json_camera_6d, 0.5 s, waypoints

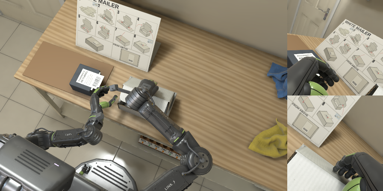R 1 0 1160, -1 42 91, 38 -84 39, 68, tips 15 6 124, 21 89 125, 4 88 125, -13 89 121, -26 87 110. L -147 -11 1210, 64 -45 62, 68 71 -18, 37, tips 15 -21 124, 20 -73 125, 4 -72 125, -12 -69 122, -28 -74 110. Base. Camera 2058, 0 -37 -93
{"right": {"position": [0.001, 0.000, 1.160], "rotation": [-0.925, -0.349, 0.151, 0.380, -0.838, 0.390], "gripper": 0.068, "thumb": [0.015, 0.006, 0.124], "index": [0.021, 0.089, 0.125], "middle": [0.004, 0.088, 0.125], "ring": [-0.013, 0.089, 0.121], "little": [-0.026, 0.087, 0.110]}, "left": {"position": [-0.147, -0.011, 1.210], "rotation": [0.356, -0.540, -0.763, 0.680, 0.710, -0.185], "gripper": 0.037, "thumb": [0.015, -0.021, 0.124], "index": [0.020, -0.073, 0.125], "middle": [0.004, -0.072, 0.125], "ring": [-0.012, -0.069, 0.122], "little": [-0.028, -0.074, 0.110]}, "base": [0.000, 0.000, 0.000]}

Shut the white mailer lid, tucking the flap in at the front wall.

{"right": {"position": [0.001, 0.000, 1.161], "rotation": [-0.925, -0.349, 0.151, 0.381, -0.838, 0.390], "gripper": 0.068, "thumb": [0.015, 0.006, 0.125], "index": [0.021, 0.089, 0.125], "middle": [0.004, 0.089, 0.126], "ring": [-0.013, 0.089, 0.121], "little": [-0.027, 0.090, 0.109]}, "left": {"position": [-0.136, -0.079, 1.221], "rotation": [0.527, -0.636, -0.563, 0.539, 0.763, -0.358], "gripper": 0.038, "thumb": [0.015, -0.020, 0.124], "index": [0.021, -0.073, 0.125], "middle": [0.004, -0.073, 0.125], "ring": [-0.012, -0.073, 0.121], "little": [-0.028, -0.076, 0.109]}, "base": [0.000, 0.000, 0.000]}
